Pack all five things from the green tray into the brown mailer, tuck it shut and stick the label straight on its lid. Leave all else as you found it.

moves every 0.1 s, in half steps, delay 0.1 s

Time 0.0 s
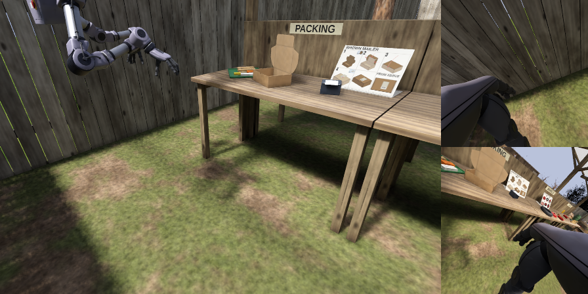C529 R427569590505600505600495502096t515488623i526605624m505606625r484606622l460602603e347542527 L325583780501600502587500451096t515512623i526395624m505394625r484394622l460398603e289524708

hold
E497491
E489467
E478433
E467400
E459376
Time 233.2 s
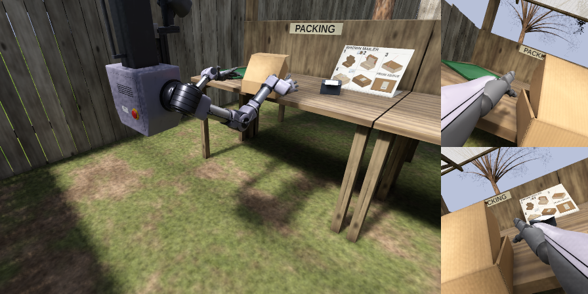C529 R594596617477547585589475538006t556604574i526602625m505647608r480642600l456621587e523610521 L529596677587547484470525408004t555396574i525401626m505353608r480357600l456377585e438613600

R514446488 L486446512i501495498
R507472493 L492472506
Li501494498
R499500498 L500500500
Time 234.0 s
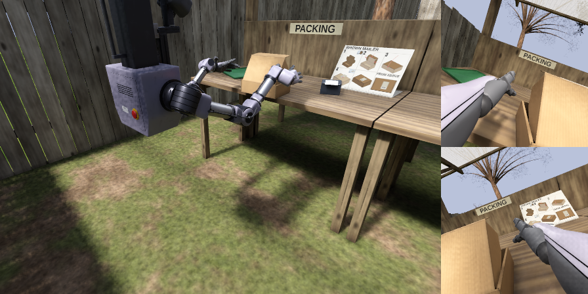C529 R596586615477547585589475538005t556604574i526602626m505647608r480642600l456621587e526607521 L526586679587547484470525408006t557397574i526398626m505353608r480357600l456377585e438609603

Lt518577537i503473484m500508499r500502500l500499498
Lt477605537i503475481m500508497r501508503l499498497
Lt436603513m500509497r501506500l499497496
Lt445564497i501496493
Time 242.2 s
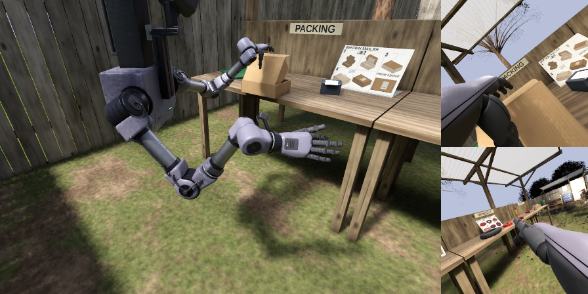C529 R573594425559547566581475446005t556604574i526602626m505647608r480642600l456621587e471637428 L573563644540580544446560441096t514525617i527381616m505381617r483381614l458386594e487601617

hold
hold
hold
hold
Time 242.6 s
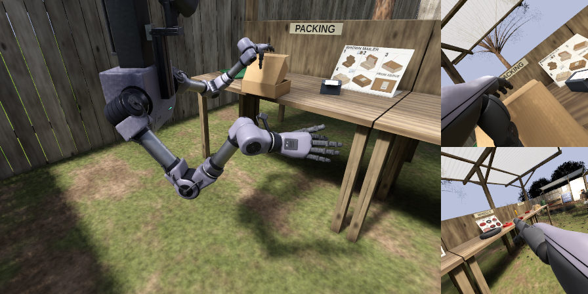C529 R573594426558547566581475447005t556604574i526602626m505647608r480642600l456621587e471637429 L573563644540580544446560440096t514525617i527381616m505381617r483381614l458386594e487601617

hold
L488492518506494501500
L481486537508488504500
L493490562502496506500
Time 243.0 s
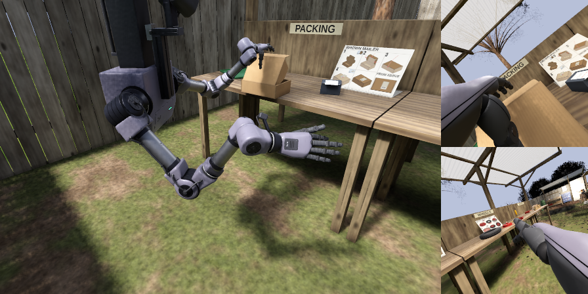C529 R573594426558547566581475447005t556604574i526602626m505647608r480642600l456621587e471637429 L571562647538579547448561440096t515525617i527381616m505381617r483381614l458386594e486600618

L513496580493506504500
L523504571494508499500
L525512548498506494500
L517512522500504493500
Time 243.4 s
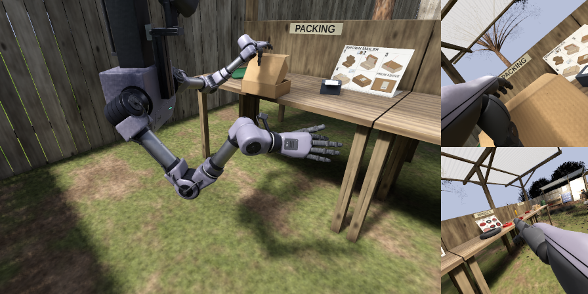C529 R573595426558547566581475447005t556604574i526602626m505647608r480642600l456621587e471637429 L574562661538581544445558440096t515525617i527381616m505381617r483381614l458386594e482594623

hold
hold
hold
L500522500502498499500
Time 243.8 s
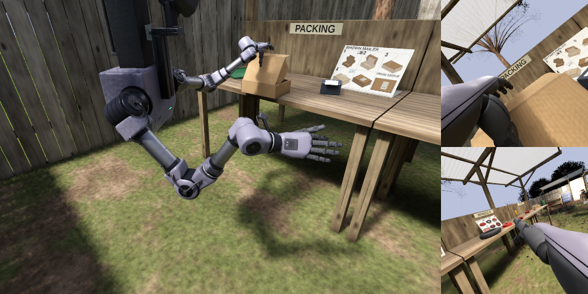C529 R573594426558547566581475447005t556604574i526602626m505647608r480642600l456621587e471637429 L576563663541580544446560441096t515525617i527381616m505381617r483381614l458386594e481593624

L497544499
L498552501500500500500
L501546504495500503500
L507536510491500508500
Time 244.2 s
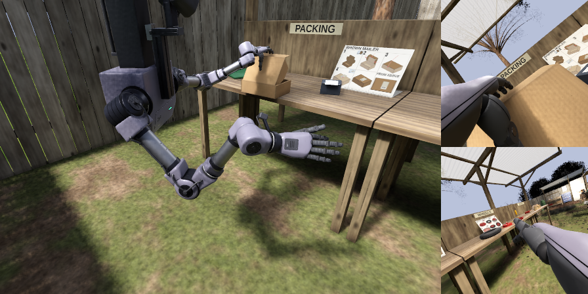C529 R573595426558547566581475447005t556604574i526602626m505647608r480642600l456621587e471637428 L575571663540580545446560441096t515525617i527381616m505380617r483381614l458386594e472591629

L513532516484500513500
L516530516479500516500
L517530518477500520500
L517530518478500522500i500502501
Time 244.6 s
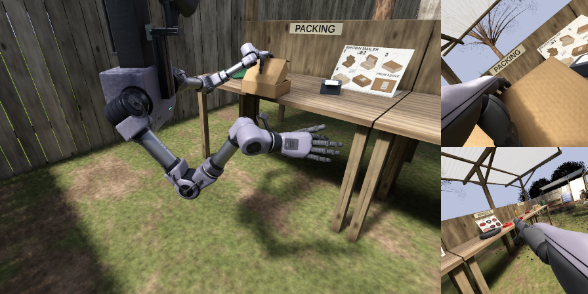C529 R573594426559547566581475447005t556604574i526602626m505647608r480642600l456621587e471637429 L578578666532588534441547434096t514526617i528380616m505379617r483381614l458386594e485596620

L515530516478500522500t501501500m500502501
L514530514477500520500
L512530514479498519500i500502501m500502501
L511528512482498517500t500501499r500501501l500501501
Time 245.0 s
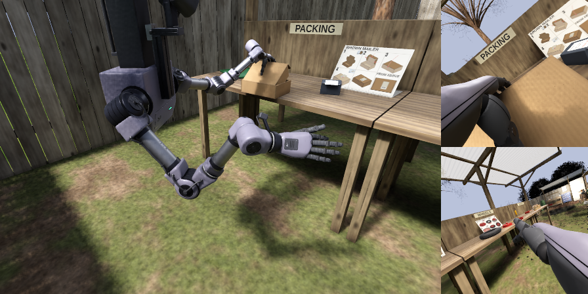C529 R573594426559547566581475447005t556604574i526602626m505647608r480642600l456621587e471637429 L581584669518597519435526429096t515527617i527381616m505380617r483381614l458386594e499591611

L508522509487500513500t500497502i500503502m500502501r500504503l501504503
L505514504494500509500t500494503i500504502m500503501r501505504l501505504
L500506500498500504500
Lr500503501
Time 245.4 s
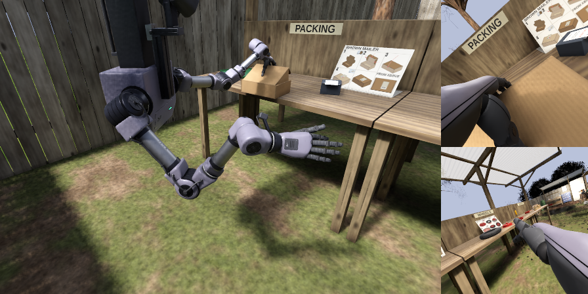C529 R573594426559547566581475447005t556604574i526602626m505647608r480642600l456621587e471637429 L582588670510599511433515427096t515525618i527382617m505381618r483383616l459390598e504586607

L500502500r500504501
Li499507505m500506506r501508505l501503502
Li499510505m500513505r502517505
Li499508504m500517504r502517505
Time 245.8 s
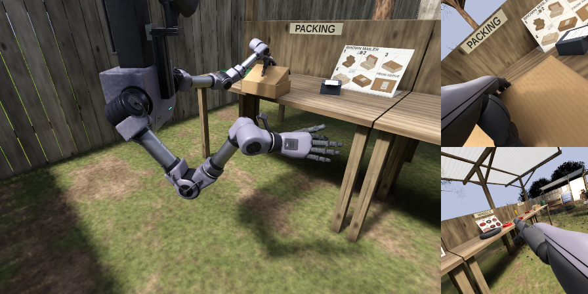C529 R573594426558547566581475447005t556604574i526602626m505647608r480642600l456621587e471637429 L582588670509599511433514427096t515525617i527386620m505385621r483387619l459393600e504586607

Lt500495502i500503501m500518502r501511502
Li500502501m500517501r500504501
Lt500496502m500517500r500500499
Lm500517500r501507501
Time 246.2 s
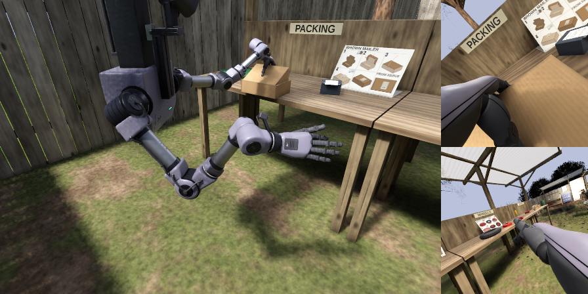C529 R573594426558547566581475447005t556604574i526602626m505647608r480642600l456621587e471637429 L582588670509599510433514427096t515525617i526392622m505399624r484398621l459394600e504586607

Lm500517499
hold
hold
hold
